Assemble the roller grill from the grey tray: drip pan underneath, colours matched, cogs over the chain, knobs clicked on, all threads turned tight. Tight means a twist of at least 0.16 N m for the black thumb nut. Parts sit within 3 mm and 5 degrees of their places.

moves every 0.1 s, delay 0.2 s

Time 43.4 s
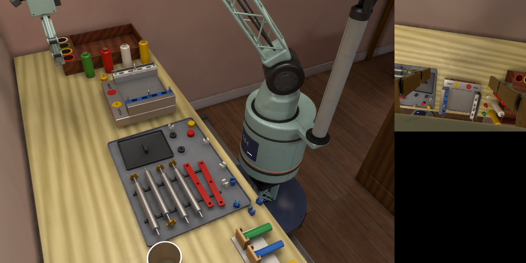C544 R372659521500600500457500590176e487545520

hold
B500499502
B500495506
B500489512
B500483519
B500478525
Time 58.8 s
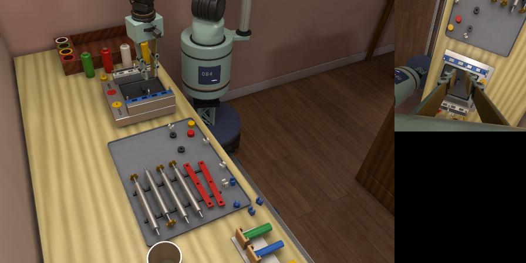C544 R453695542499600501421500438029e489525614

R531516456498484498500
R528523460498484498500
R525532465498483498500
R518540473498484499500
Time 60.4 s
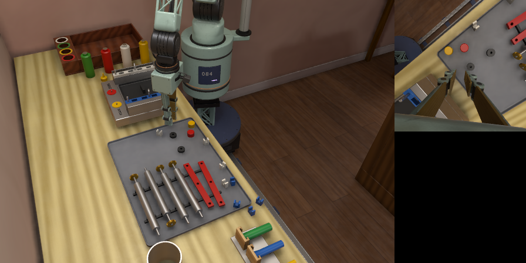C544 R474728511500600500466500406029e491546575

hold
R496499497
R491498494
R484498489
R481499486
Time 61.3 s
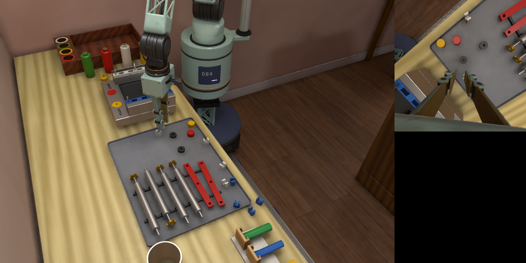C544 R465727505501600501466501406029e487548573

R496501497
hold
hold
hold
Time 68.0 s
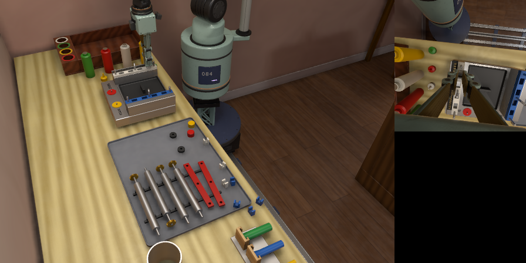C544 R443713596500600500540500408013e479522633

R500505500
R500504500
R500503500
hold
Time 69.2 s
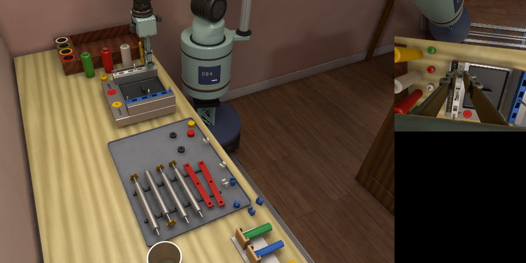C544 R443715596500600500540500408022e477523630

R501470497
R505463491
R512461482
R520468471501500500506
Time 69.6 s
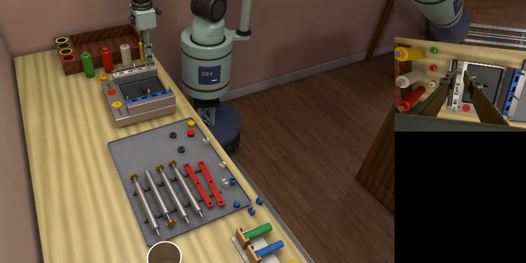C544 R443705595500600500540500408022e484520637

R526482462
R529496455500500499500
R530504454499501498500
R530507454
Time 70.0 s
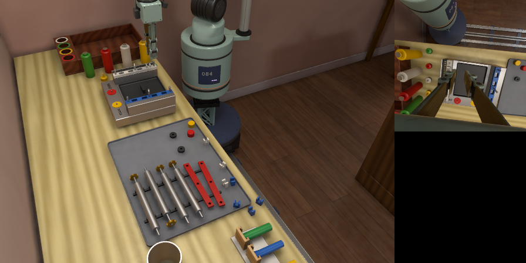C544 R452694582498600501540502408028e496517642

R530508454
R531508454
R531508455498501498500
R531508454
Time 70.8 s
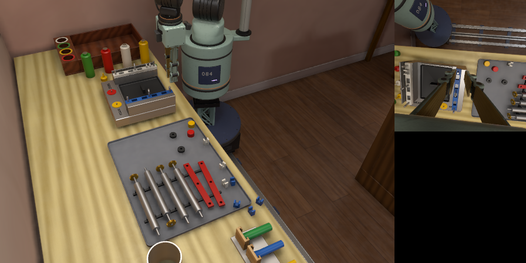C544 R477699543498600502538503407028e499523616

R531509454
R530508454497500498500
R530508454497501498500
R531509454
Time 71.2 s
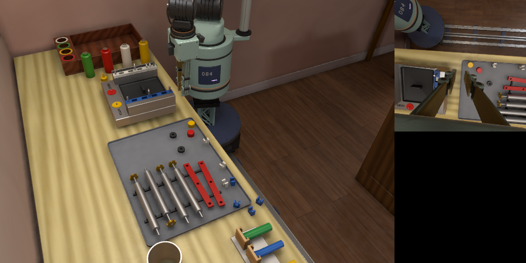C544 R489702524498600502537503407028e503529602

R531510454
R530514456
R528521458498501498500
R524530464
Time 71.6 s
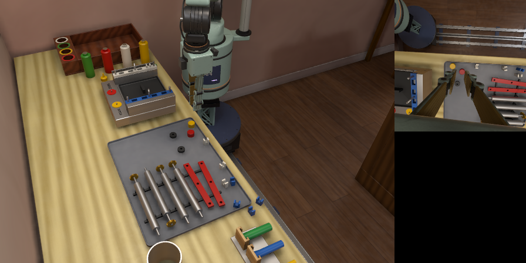C544 R502705505499600501536502407028e508535588

R517536474498501499500
R511536484
R506532492
R503525496
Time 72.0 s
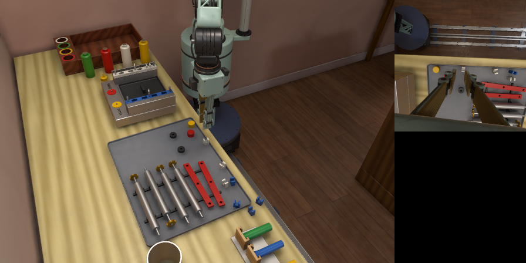C544 R510718492499600502534502406028e513545572

R501517499
R500510500
R500504500
hold
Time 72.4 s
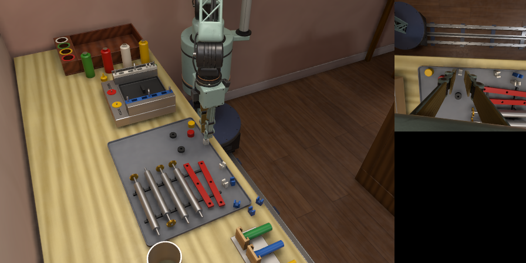C544 R511727490500600501534501406028e513551565

hold
hold
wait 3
R500505500
R499510500500499500500
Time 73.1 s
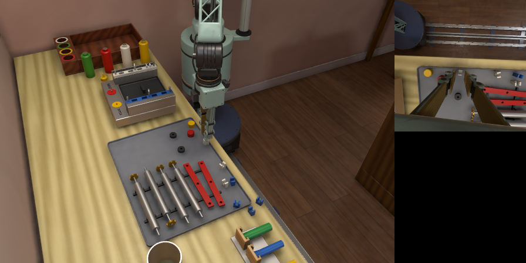C544 R511728490500600500534500406028e513551565

R499516499
R499517499
R500515500
R500509500
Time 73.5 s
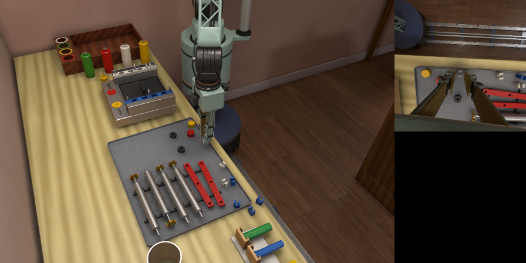C544 R511732490500600500535500406028e513553562

hold
R500501500
R500500501500500500472
hold
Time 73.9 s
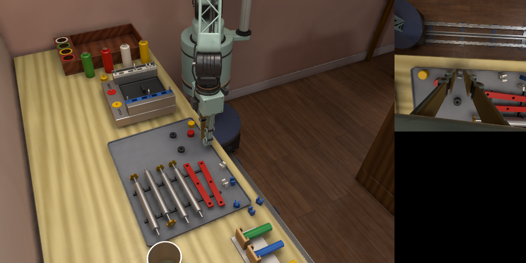C544 R511736490500600500535500406028e513556560

R500500500
hold
hold
hold
hold
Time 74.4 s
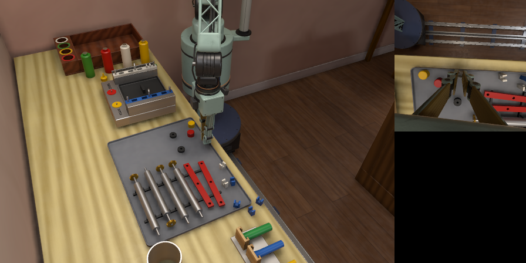C544 R511736490500600500535500406014e513556560

hold
R500493500
R500485500
R500473500
R500464500
R497454504
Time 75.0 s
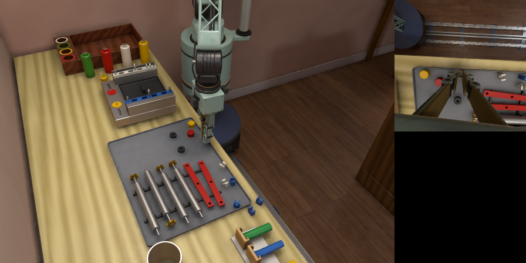C544 R511733490500600500535500406013e513554561

R494450508
R487453517501499500500
R480460526
R473472534
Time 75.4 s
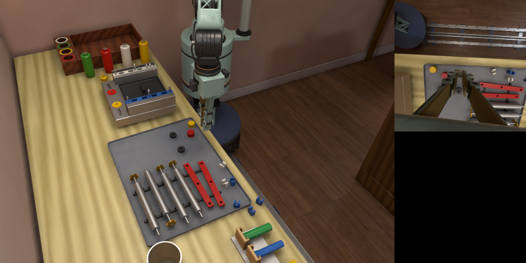C544 R510715492500600499535499406013e513544574

R469481539
R466490542502499500500
R466492544
R466494544
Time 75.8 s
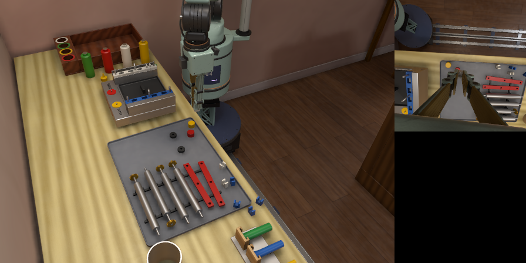C544 R500701505500600498536498407013e508534590

R466493543
R466493543
R466493544502499502500
R466494544
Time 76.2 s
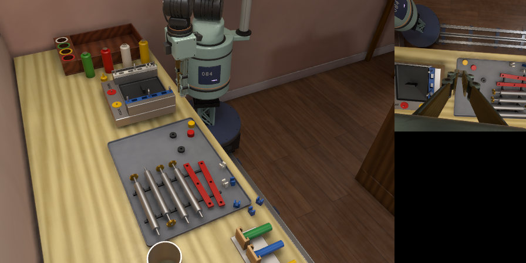C544 R485698523501600498537498407013e501528604

R466494543
R466494544
R466493544502499501500
R466493544
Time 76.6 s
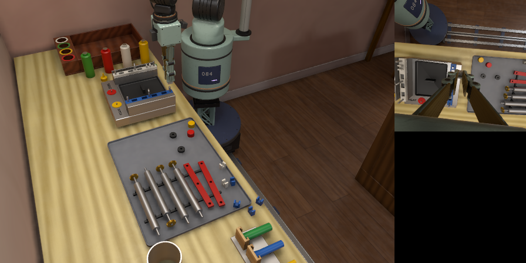C544 R471695542501600498538498407013e497523618

R466493544
R465494543503499502500
R465494544
R466495544
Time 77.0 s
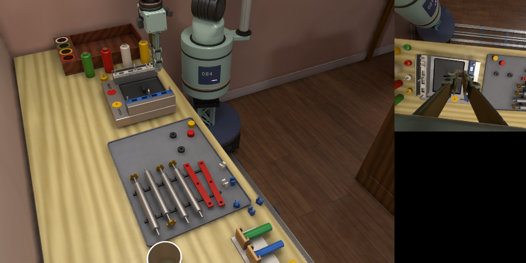C544 R457692560502600497539497408013e494519631

R466497544
R467507542
R470518538503499502500
R478531528
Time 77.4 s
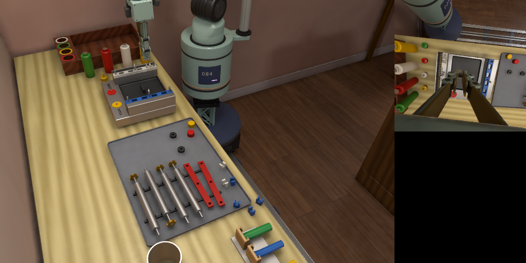C544 R443689578502600497539497408013e492517641

R486538518
R493536509
R498530504
R500521500
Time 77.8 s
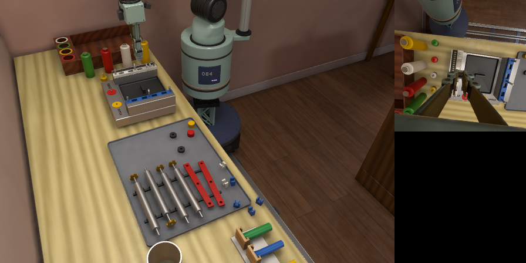C544 R433700591502600499540498408013e482520638

R500514500500500501500
R500506500
hold
hold
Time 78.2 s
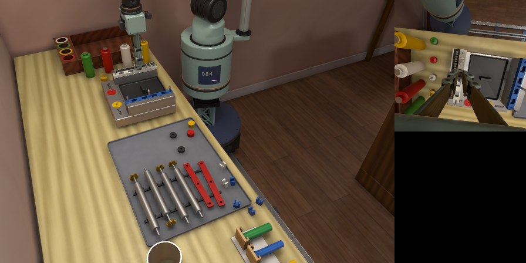C544 R433710592500600500540500408013e475523631

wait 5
R500501500
R500503500
R500504500
R500505500
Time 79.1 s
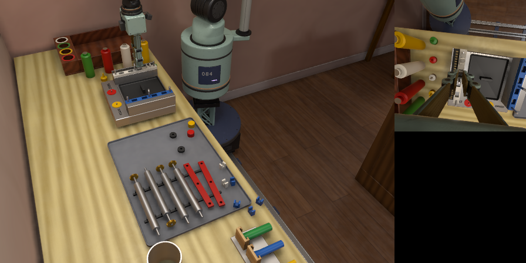C544 R433711592500600500540500408013e475523631

R500505500
R500505500
R500504500
R500504500
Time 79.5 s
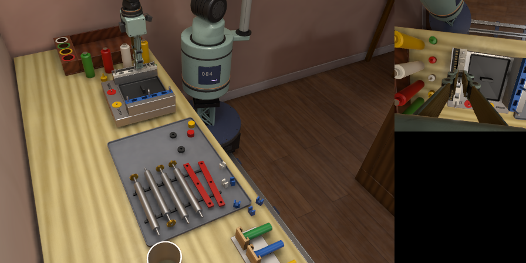C544 R432713592500600500540500408013e473524630

R500505500
R500504500
hold
hold
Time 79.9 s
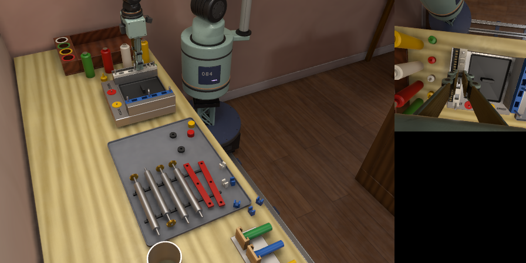C544 R432715592500600500540500408013e472525628

hold
R500500500
hold
hold
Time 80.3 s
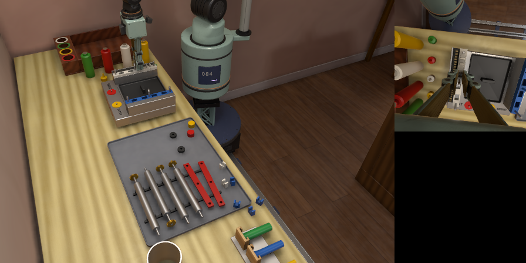C544 R432715592500600500540500408013e472525628

hold
hold
hold
R500500500500500500510
R500500500500500500509
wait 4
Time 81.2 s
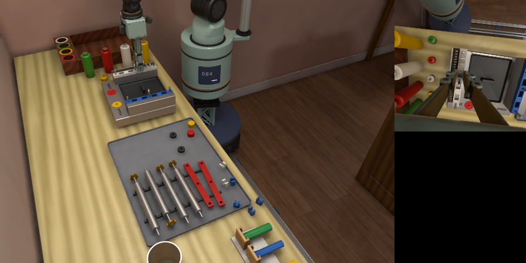C544 R432715591500600500540500408022e472525628

R500497500
R500490500
R501479500
R503468497
R507462490500499500506
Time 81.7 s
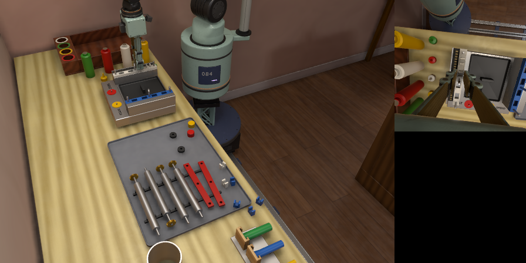C544 R433712592500600500540500408022e473524629

R515461478
R523470467
R529485459500498499500
R532498454500497499500
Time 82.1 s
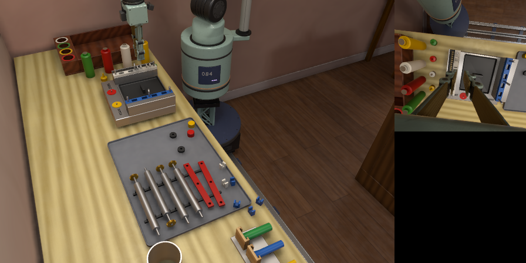C544 R437696585499600500541500409028e486519638

R534505453500497498500
R534507452499497498500
R533509452498497498500
R534508453497497498500
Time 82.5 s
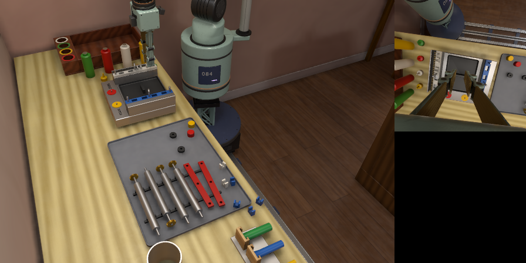C544 R450695566498600502544503410029e491520631

R534509453498497498500
R534508453498497498500
R534509452498497498500
R534508454
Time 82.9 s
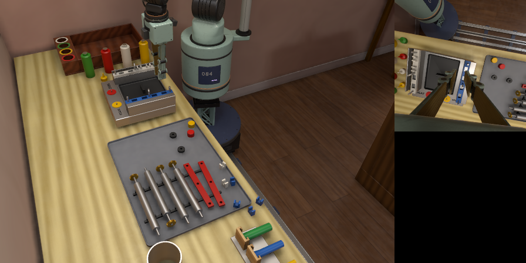C544 R464698547498600502547503412029e494523618

R533509453497498498500
R533509453498497498500
R534508452498497498500
R534509452498497498500
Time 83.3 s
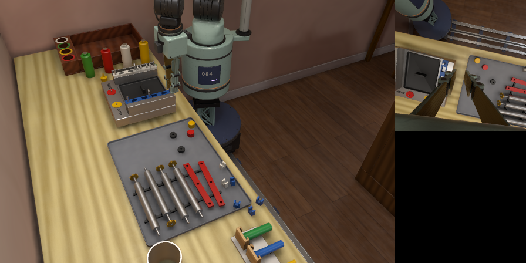C544 R478701527498600502550502414029e498528604

R534508453498497498500
R534509453498497498500
R534509452498497498500
R534509453498497499500
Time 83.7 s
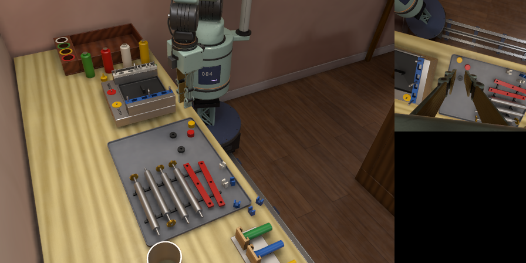C544 R492704507499600502554503416029e504535590

R534509453498497499500
R534508453
R533509452497498498500
R534511453498497498500
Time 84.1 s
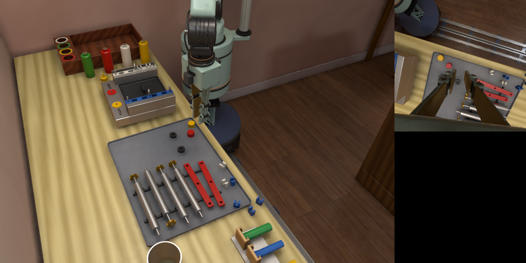C544 R506707487499600502557503418029e510543576

R533514453498497499500
R530520457498497499500
R525527464
R519532474497498499500
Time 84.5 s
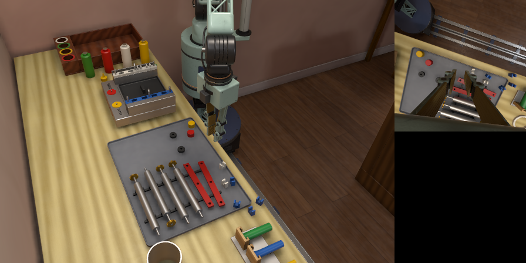C544 R520711468499600502560502420029e517554562

R512533484
R506527492
R502520497
R501512500
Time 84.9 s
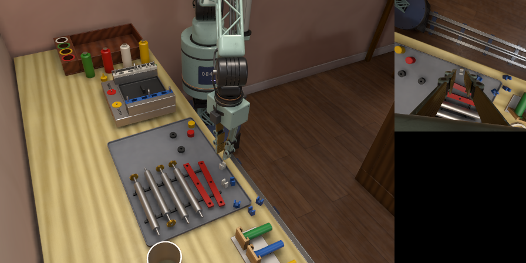C544 R526723458499600502562502421029e522565550

R500505500
hold
hold
hold
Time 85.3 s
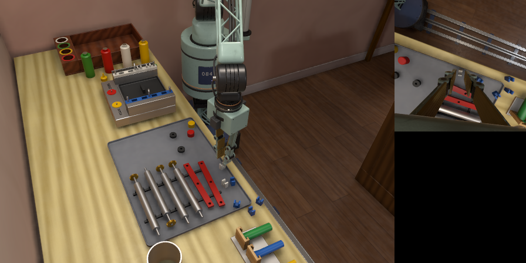C544 R527728458500600500562500421029e522567548

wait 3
R500505499
R499511499
R499516499
R499517499
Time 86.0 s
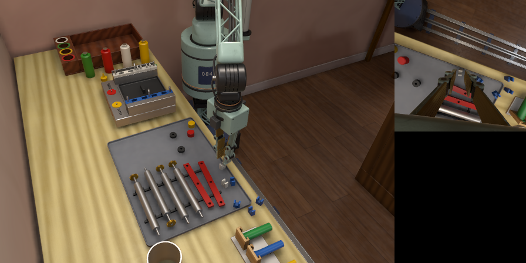C544 R527728458500600500562500421029e522568548

R500513500
R500509500
R500504500
hold
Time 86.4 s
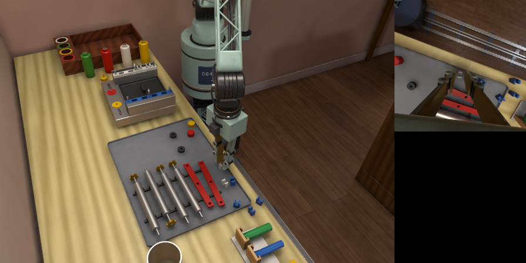C544 R526735457500600500562500421028e522571545

hold
R500499500500501500472
R500500500
hold
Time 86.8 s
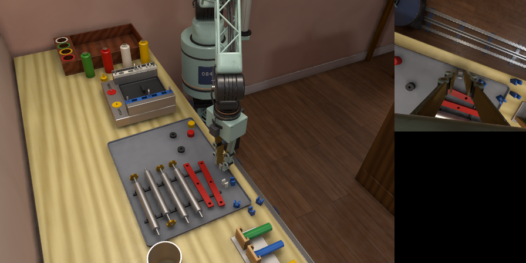C544 R526736457500600500562500421028e522572544

hold
hold
hold
hold
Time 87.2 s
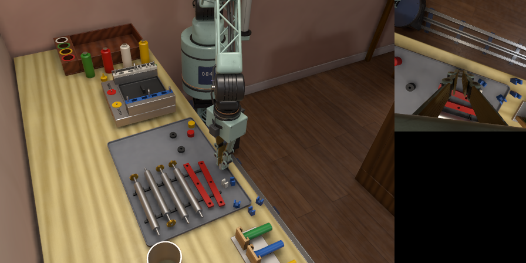C544 R526736457500600500561500421013e522572544

hold
R500493500
R500485501
R499473501
R498465503
R492456509
R486455515
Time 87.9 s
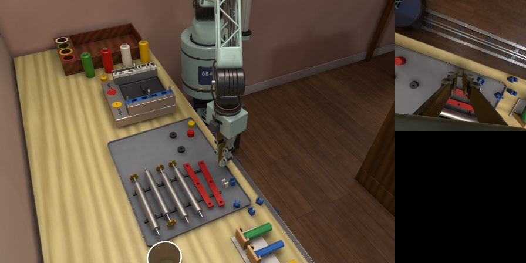C544 R526730457500600499561499421013e522568547

R477461525501501500500
R470471532502502500500
R465481537502503500500
R464489539502503500500
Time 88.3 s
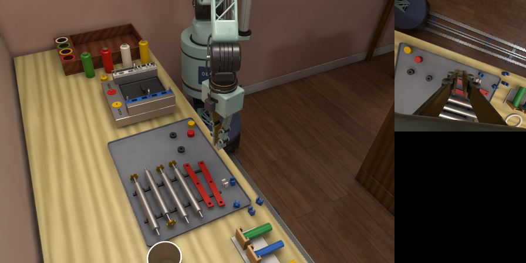C544 R520712464500600498561499421013e518556559

R463492541502502501500
R462493541502502501500
R462493540502503501500
R462493540
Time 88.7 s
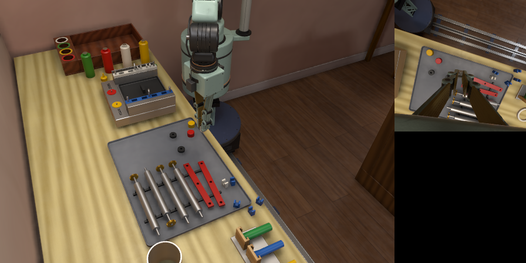C544 R506706480501600498558498418013e510546572

R462493541502502501500
R462493541502503501500
R463493541
R463493541502502501500
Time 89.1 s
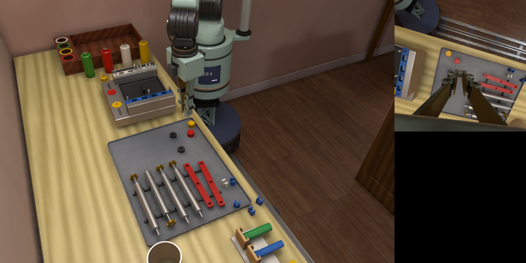C544 R490703497501600498555498416013e502538584

R462493541502502502500
R462493540502503502500
R463493540502503501500
R462493540502502501500
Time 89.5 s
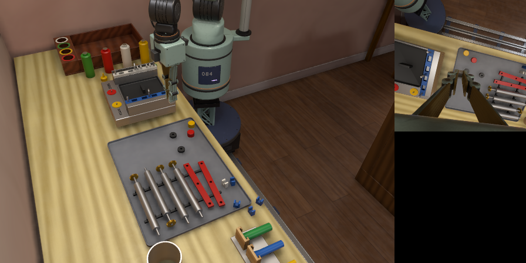C544 R474699515501600498552498415013e496532597

R462493541502502501500
R463493541502502502500
R463494541502503502500
R462493540
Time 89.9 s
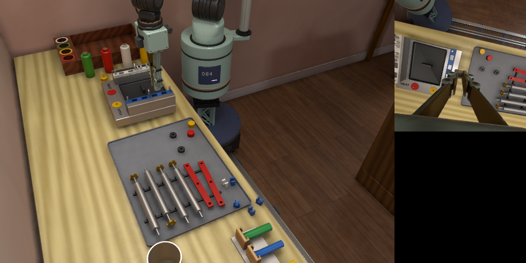C544 R459696532502600498549498413013e490527609

R462493540502502501500
R462493541502503501500
R462494541502503502500
R462493540502502502500
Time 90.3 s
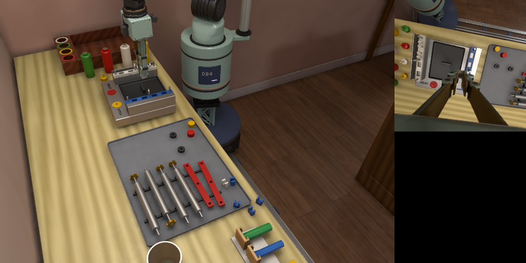C544 R443693549502600498546498411013e485524620

R462493540503502502500
R462497541503502502500
R464507539502502502500
R467518536502502502500
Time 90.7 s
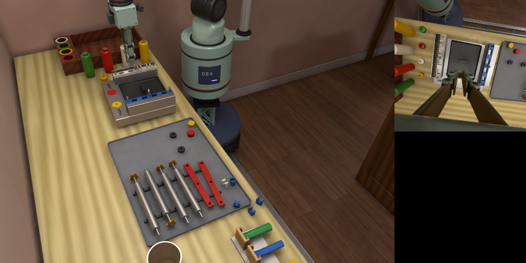C544 R428690566502600498543497410013e481522630

R475530527
R484537517
R492536507
R497530503
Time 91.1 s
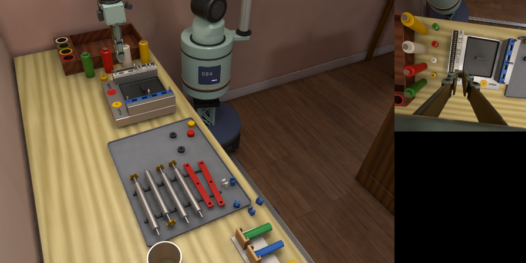C544 R414696581502600498540498409013e473523633

R499521501
R499514500
R500506500
hold
